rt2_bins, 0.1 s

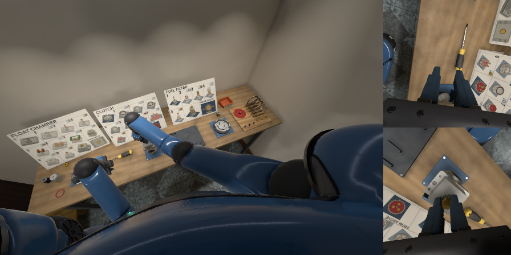R 521 192 188, 0 1 -100, -88 48 0, 16. L 380 379 224, 33 17 -93, 91 21 36, 26. Base. Camera 99 -14 914, 53 -11 -84, -21 -98 0

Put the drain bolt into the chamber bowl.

0 128 128 127 128 128 128 255 128 128 128 128 128 128 184 128 128 128
